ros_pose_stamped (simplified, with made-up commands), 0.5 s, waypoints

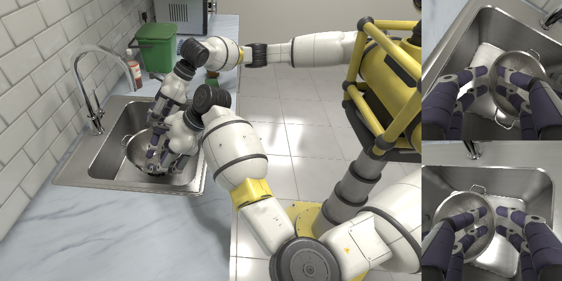R 939 -42 156, 50 26 -82, 21 -96 -18, 22, tips 29 -24 234, 29 24 235, -29 24 234, -29 -24 234. L 876 177 155, 58 -1 -82, 31 -92 23, 23, tips 29 24 234, 29 -24 234, -29 -24 234, -29 24 234. Camera 642 794 841, 5 -73 -68, -100 -8 1
right_pose: {position: {x: 0.9388, y: -0.0424, z: 0.1559}, orientation: {x: -0.952, y: -0.078, z: -0.273, w: 0.115}}
right_gripper: {position: 0.0219}
right_thumb: {thumb_x: 0.0289, thumb_y: -0.0238, thumb_z: 0.2341}
right_index: {index_x: 0.0295, index_y: 0.0238, index_z: 0.2348}
right_middle: {middle_x: -0.0295, middle_y: 0.0235, middle_z: 0.2344}
right_ring: {ring_x: -0.0295, ring_y: -0.0239, ring_z: 0.2343}
left_pose: {position: {x: 0.8756, y: 0.1766, z: 0.1553}, orientation: {x: 0.935, y: 0.185, z: 0.296, w: 0.065}}
left_gripper: {position: 0.0225}
left_thumb: {thumb_x: 0.0289, thumb_y: 0.0244, thumb_z: 0.2340}
left_index: {index_x: 0.0295, index_y: -0.0237, index_z: 0.2342}
left_middle: {middle_x: -0.0295, middle_y: -0.0242, middle_z: 0.2341}
left_ring: {ring_x: -0.0295, ring_y: 0.0240, ring_z: 0.2341}

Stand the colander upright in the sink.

right_pose: {position: {x: 0.9003, y: -0.0760, z: 0.2597}, orientation: {x: -0.952, y: -0.077, z: -0.273, w: 0.114}}
right_gripper: {position: 0.0218}
right_thumb: {thumb_x: 0.0289, thumb_y: -0.0241, thumb_z: 0.2332}
right_index: {index_x: 0.0295, index_y: 0.0236, index_z: 0.2348}
right_middle: {middle_x: -0.0295, middle_y: 0.0233, middle_z: 0.2344}
right_ring: {ring_x: -0.0295, ring_y: -0.0231, ring_z: 0.2342}
left_pose: {position: {x: 0.8455, y: 0.2110, z: 0.2582}, orientation: {x: 0.935, y: 0.186, z: 0.294, w: 0.063}}
left_gripper: {position: 0.0228}
left_thumb: {thumb_x: 0.0289, thumb_y: 0.0248, thumb_z: 0.2332}
left_index: {index_x: 0.0295, index_y: -0.0234, index_z: 0.2342}
left_middle: {middle_x: -0.0295, middle_y: -0.0240, middle_z: 0.2339}
left_ring: {ring_x: -0.0295, ring_y: 0.0240, ring_z: 0.2334}
